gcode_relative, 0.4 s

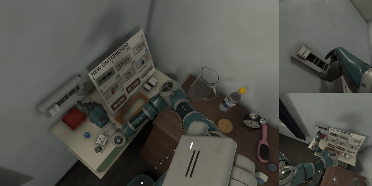R 561 17 187, 96 16 -23, 22 4 97, 34, tips 16 13 124, 16 81 126, 6 43 70, -10 41 60, -22 40 54. Base. Camera 151 142 1011, 31 -40 -86, -66 -74 11

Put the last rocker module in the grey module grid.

G91 G1 X-17.7 Y-92.5 Z-17.5 A-2.7 B15.8 C-0.4 S35.0
M100 (middle) 0.0 0.4 1.7
M100 (ring) 0.1 -1.2 4.2
M100 (little) 0.5 -0.8 5.2
